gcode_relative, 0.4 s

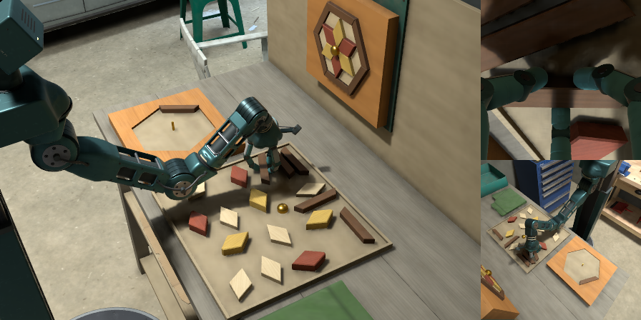R 627 -29 30, 0 0 -100, -82 -57 -1, 30, tips 0 -22 152, 19 11 151, -22 13 152. Base. Camera -34 -1170 1098, 35 70 -62, 87 -49 -6

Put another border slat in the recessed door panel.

G91 G1 X-2.8 Y17.9 Z46.2 A0.1 B0.3 C1.0 S13.2
M100 (thumb) 0.0 1.0 -0.3
M100 (index) -1.3 -0.8 -0.6
